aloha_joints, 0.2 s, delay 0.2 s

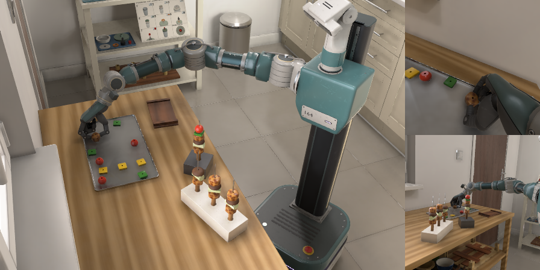R joints 94 73 -107 50 116 -42 7, 593 -619 768, 17 30 -94, 85 -53 -1, 16, tips 17 24 106, 18 67 108, 6 44 70, -10 40 62, -21 39 56. Torso joints 495. Base. Camera 1335 469 1820, -61 -48 -63, -63 78 2
[1.649, 1.268, -1.872, 0.870, 2.017, -0.741, 0.116, 0.17, 0.017, 0.024, 0.106, 0.018, 0.067, 0.108, 0.006, 0.044, 0.070, -0.010, 0.040, 0.062, -0.021, 0.039, 0.056, 0.495, 0.000, 0.000, 0.000]

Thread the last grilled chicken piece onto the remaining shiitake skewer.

[1.733, 1.298, -1.871, 0.951, 1.914, -0.793, 0.207, 0.01, 0.017, 0.027, 0.105, 0.018, 0.063, 0.106, 0.006, 0.044, 0.065, -0.010, 0.040, 0.059, -0.021, 0.040, 0.054, 0.495, 0.000, 0.000, 0.000]
